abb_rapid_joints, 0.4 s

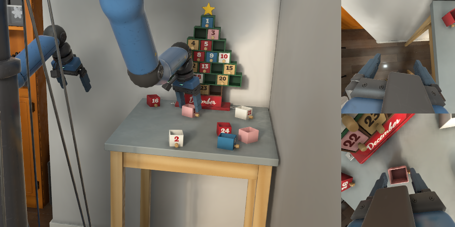R joints 1 30 68 -7 -79 20, 685 -255 799, 32 -12 -94, -36 -93 0, 65. L joints -9 4 114 -2 -88 4, 549 149 863, 50 -5 -87, -9 -100 0, 94. Torso joints 635. Base. Camera -852 -652 1259, 91 28 -30, 30 -95 4
T_ROB_R: MoveAbsJ [1.3,30.0,67.6,-6.7,-78.5,19.8], vmax, fine, tool0;
T_ROB_R: g_MoveTo 64.5;
T_ROB_L: MoveAbsJ [-8.9,4.4,113.6,-1.9,-88.2,3.6], vmax, fine, tool0;
T_ROB_L: g_MoveTo 94.0;
Set_torso [635.4];
Set_base [0.0,0.0,0.0];

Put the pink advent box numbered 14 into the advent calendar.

T_ROB_R: MoveAbsJ [3.4,29.3,75.5,-2.1,-83.8,6.7], vmax, fine, tool0;
T_ROB_L: MoveAbsJ [-9.0,4.4,113.6,-1.9,-88.2,3.7], vmax, fine, tool0;
Set_base [-0.1,0.0,0.0];
